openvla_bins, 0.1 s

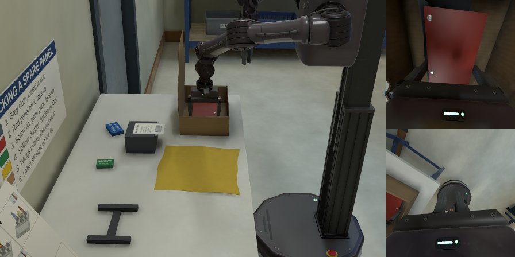R 248 -313 2082, 1 87 50, 79 -31 53, 22. L 48 -59 1906, 0 87 50, -100 -2 4, 110. Base. Camera 1714, 0 -87 -50

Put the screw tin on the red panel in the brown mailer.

128 128 128 128 128 128 52 128 117 122 128 128 128 255 128 128 128
